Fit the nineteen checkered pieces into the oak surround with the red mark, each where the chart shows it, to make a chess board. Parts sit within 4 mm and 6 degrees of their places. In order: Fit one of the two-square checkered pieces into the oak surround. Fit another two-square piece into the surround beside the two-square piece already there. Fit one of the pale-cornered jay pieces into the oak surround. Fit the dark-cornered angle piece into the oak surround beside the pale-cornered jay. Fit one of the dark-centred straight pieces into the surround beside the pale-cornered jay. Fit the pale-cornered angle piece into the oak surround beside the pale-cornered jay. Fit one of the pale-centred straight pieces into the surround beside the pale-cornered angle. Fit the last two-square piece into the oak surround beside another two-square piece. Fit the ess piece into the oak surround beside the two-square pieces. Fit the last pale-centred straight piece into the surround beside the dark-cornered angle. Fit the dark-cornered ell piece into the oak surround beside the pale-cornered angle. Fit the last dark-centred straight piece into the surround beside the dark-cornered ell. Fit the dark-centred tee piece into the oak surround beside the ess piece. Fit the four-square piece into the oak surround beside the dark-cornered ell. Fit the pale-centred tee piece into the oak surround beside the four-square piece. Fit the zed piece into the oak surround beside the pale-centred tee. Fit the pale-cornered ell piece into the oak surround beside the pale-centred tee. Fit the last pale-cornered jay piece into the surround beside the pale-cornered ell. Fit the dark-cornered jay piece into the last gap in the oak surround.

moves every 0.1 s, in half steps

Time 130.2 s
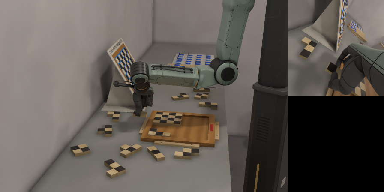C520 R496652611500600503520497598012t524534629i524576631m508554576r486552567e579599596

R493508478
hold
R500500500496500499500
hold
hold
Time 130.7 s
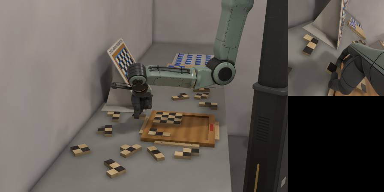C520 R495653608500600501522499598012t524534629i524576631m508554576r486552567e576598595

hold
B495500500
B484500500
B472500500
B462500499
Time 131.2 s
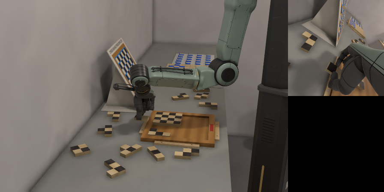C520 R499654604501600500522500598012t524534629i524576631m508554576r486552567e581598591

B454500499
B448500499
B445500499
B445500499
B448500499
